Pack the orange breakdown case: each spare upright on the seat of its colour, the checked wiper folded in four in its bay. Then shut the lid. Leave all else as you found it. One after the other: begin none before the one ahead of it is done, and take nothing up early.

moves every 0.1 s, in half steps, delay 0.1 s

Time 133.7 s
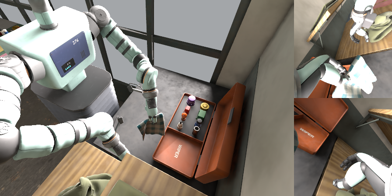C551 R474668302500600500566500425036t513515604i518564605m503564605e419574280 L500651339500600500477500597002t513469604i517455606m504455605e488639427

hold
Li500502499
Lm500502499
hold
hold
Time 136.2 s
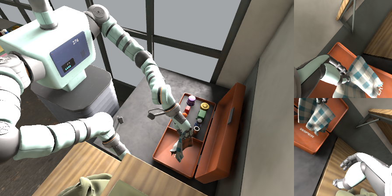C551 R474668302500600500566500425036t513515604i518564605m503564605e419574280 L535653318517597484427523564002t513470605i518455606m503455605e492625414

L555518470488470483500
L545528476490474483500
L523540489491484485500
L501550502494492490500
L483552512e490514500
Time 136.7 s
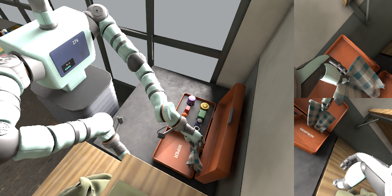C551 R474668302500600500566500425036t513515604i518564605m503564605e419574280 L546662311533592482419538545002t513470605i518455606m503456605e484617399

L469546519e502528519
L463544526501500502500e499540529
L459542525503500505500e495542528
L457542524502500507500e494538525
L459542525504500507500
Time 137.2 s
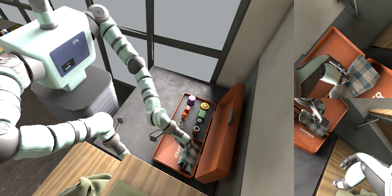C551 R474668302500600500566500425036t513515604i518564605m503564605e419574280 L538676316532593483418537544002t513470605i518455606m503456605e483626404

L459542525504500509500
L459542523504500509500
L462538522506500510500
L464534522505500512500
L468526521505500512500m500501500
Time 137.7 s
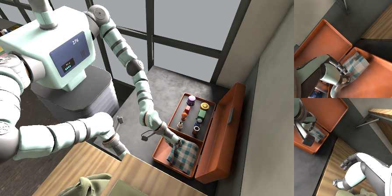C551 R474668302500600500566500425036t513515604i518564605m503564605e419574280 L527688322524596487415528546002t513470605i518455606m503456605e480635410

L473514516504500507500
L483504510
L495500505501500502500
Li500503500
hold
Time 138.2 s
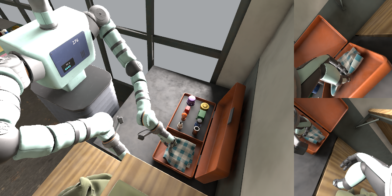C551 R474668302500600500566500425036t513515604i518564605m503564605e419574280 L522691325520598490414522546003t513471605i518455606m503455606e478639413

Lm500502499
Li500503499
Li500503499
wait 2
Li500502499m500501500
Lt499502499i500495500m500494500
Lt499509499i500486500m500486500
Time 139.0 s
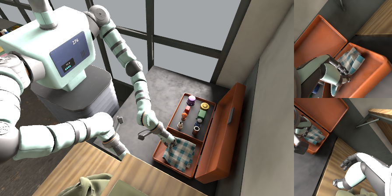C551 R474668302500600500566500425036t513515604i518564605m503564605e419574280 L522691325519598490414522546003t513471605i518456606m503456606e479639412

Lt500512499i500484499m500487499
Li500486500m500487500
Lt500506500i500493500
hold
hold
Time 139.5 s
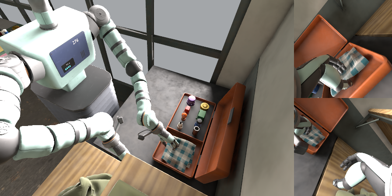C551 R474668302500600500566500425036t513515604i518564605m503564605e419574280 L522692325519598490414522546032t513483604i518438606m503438605e478639412

hold
hold
Lt500502500
L500494502
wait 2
L499486504t500499500
L501460502t500499500
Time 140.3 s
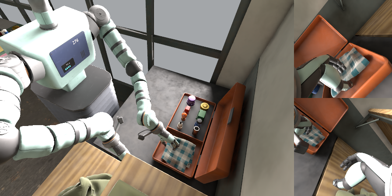C551 R474668302500600500566500425036t513515604i518564605m503564605e419574280 L522691324519598490414522546035t513485604i518438606m503437605e479639412

L508436502498500500500e521486507
L519420505499500498500
L530414511499500498500
L540414522497500495500
L548414530498500493500
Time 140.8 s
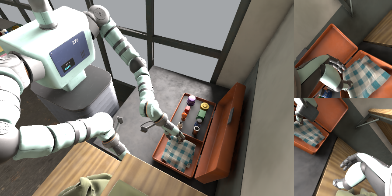C551 R474668302500600500566500425036t513515604i518564605m503564605e419574280 L528672326521597488415524546034t513484604i518438606m503437605e484636415

L554416534498500493500e539474526
L555416534496500493500
L555416536496500493500
L555418536496500493500
L555418534496500493500
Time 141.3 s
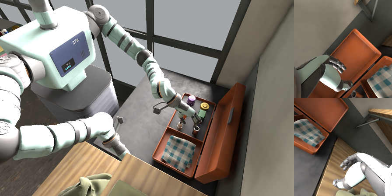C551 R474668302500600500566500425036t513515604i518564605m503564605e419574280 L543650334527595485416531545034t513484604i518438606m503437605e493630423

L558420533498500493500
L561422527498500493500e532452512
L566434518497500495500e530448503
L572454499497500497500e519444482
L578474482e510440457
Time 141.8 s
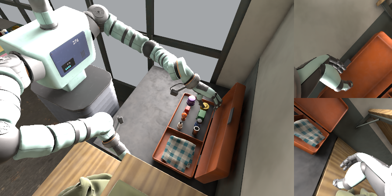C551 R474668302500600500566500425036t513515604i518564605m503564605e419574280 L561631340532593482418536545034t513484604i518438606m503437605e502619427

L578490468499500498500e497434435
L566510465e486436424
L548526473
L526538486
L507538498
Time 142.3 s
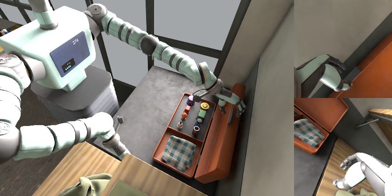C551 R474668302500600500566500425036t513515604i518564605m503564605e419574280 L579633332532593482418537544034t513484604i518438606m503437605e500603411

L497530505
L494516507
L495504505
hold
hold
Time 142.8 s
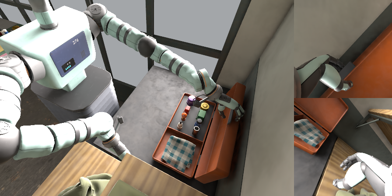C551 R474668302500600500566500425036t513515604i518564605m503564605e419574280 L580639332532593482418537544034t513484604i518438606m503437605e498602407

hold
hold
hold
L473492516500498498500t500498500i500503500m500502500
L452488527t500493500i500507500m500508500
L439488539t500490500
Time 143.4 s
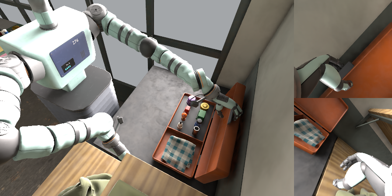C551 R474668302500600500566500425036t513515604i518564605m503564605e419574280 L577638333533593482418538544032t513483604i518439606m503438605e499605411

L432490541t500496500i500502499
L426496542t500496500m500500499
L424502541t500500499i499504499m500501499e495550554
L422512543500500498500t500495499i499507499m500503499e489550555
L420522542497500495500t501491497i499510498m500505499
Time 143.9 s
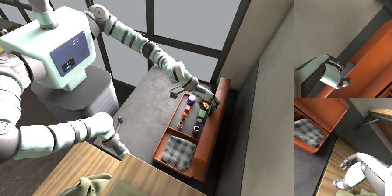C551 R474668302500600500566500425036t513515604i518564605m503564605e418574280 L558638344534592482419539544019t513475604i518444605m503443605e501622430

L422532543494500490500t501489497i500509498m500505499
L424542541493500486500i500507498m500504499
L428552540494500484500t500495498i500504499m500503499
L433560537492500482500t500495499i500504499m500502500e458552556
L438566534489500479500m500502500e456546555
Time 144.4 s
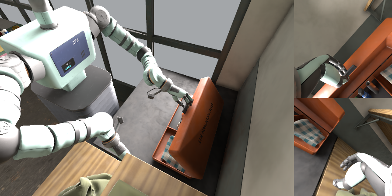C551 R474668302500600500566500425036t513515604i518564605m503564605e419574280 L538649355545586476424551541004t514467602i517453604m503450604e492640445

L443572531487500476500t500494498i500505499e450544552
L450574529488500474500t500495499i500504499e449538541
L459574523487500476500t500498500i500503500e454532530
L467572519489500479500t500499500i500501500m500500501e460526519
L471568516492500484500t499500500m500499501e467522508
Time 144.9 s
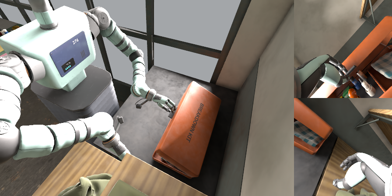C551 R474668302500600500566500425036t513515604i518564605m503564605e419574280 L525669362562571467438571533005t514469604i518453605m503451604e478651458

L479558511494500490500t500501500i500499500
L486546507m500499500
L492536506500500498500t500501500
L495528505t499502501i500496501m500497501
L495520503
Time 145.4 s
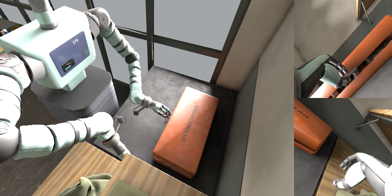C551 R474668302500600500566500425036t513515604i518564605m503564605e419574280 L521684364567565465443576531010t513473604i518452605m503450605e472656459

L498510501t499501500
hold
Li500499500
L500498502
L500502502t500499500
L500506500
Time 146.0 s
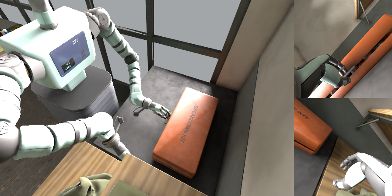C551 R474668302500600500566500425036t513515604i518564605m503564605e419574280 L521686364567565465443576531014t512474605i518448605m503448606e471656459

L500508500
L500510500500502502500
L500512500m500502499
L502514500
Li500502500m500504499
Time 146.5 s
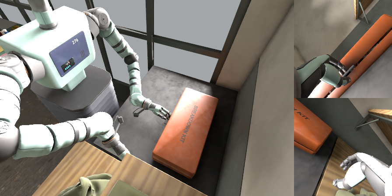C551 R473668302500600500566500425036t513515604i518564605m503564605e419574280 L521688364567565464443576531015t512473605i518447606m503445606e470656458

hold
Li500502499m501504499
Lm501505499
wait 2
L481492510501500502500t500505500i500497500m500501499
L460476521503500505500t500510500i499489500m500494499
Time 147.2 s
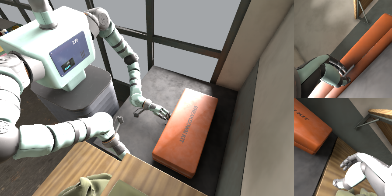C551 R473668302500600500566500425036t513515604i518564605m503564605e419574280 L521689364567565464443576531014t512473605i518448605m504446606e470656458

L448452528505500512500t500510500m500490499e486500542
L441434531510500519500i500493500m500491500e488498542
L440426533514500526500e484500533
L441422531517500531500e479504520
L444422527517500531500m500500501e477510501
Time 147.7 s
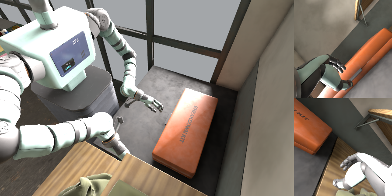C551 R474668302500600500566500425036t513515604i518564605m503564605e419574280 L508677371556577469432564536034t512484605i518437605m504438605e466657468

L449430525514500526500e473516485
L462448520512500519500e474516481
L476464515507500512500e480510481
L486480507504500507500e491506487
hold
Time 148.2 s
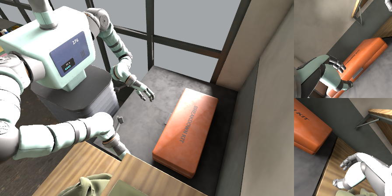C551 R474668302500600500566500425036t513515604i518564605m503564605e419574280 L496661377538590479421543543034t512484605i518437605m504438605e459660466

hold
L500498502
hold
hold
hold
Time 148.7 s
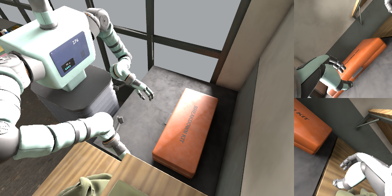C551 R474668302500600500566500425036t513515604i518564605m503564605e419574280 L495661378537591480420542543034t512484605i518437605m504438605e459660466

hold
hold
hold
hold
hold
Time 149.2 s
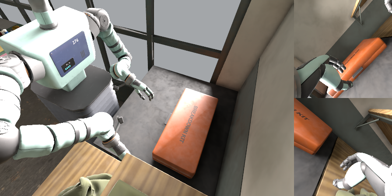C551 R474668302500600500566500425036t513515604i518564605m503564605e419574280 L495661378537591480420542543034t512484605i518437605m504438605e459660466

done
